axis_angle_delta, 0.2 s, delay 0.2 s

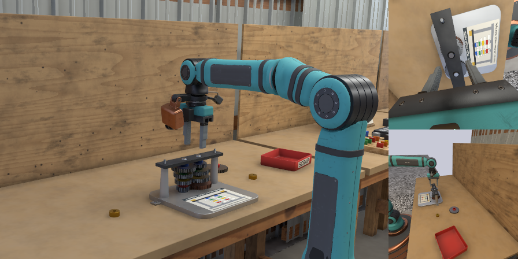R 580 -104 169, 0 -1 -100, -100 4 0, 58. Camera -459 1051 525, 66 -73 -20, -74 -67 3

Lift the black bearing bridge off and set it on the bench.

position: 0.2 1.4 -0.7; rotation: 0.94 -0.29 0.15 0.5
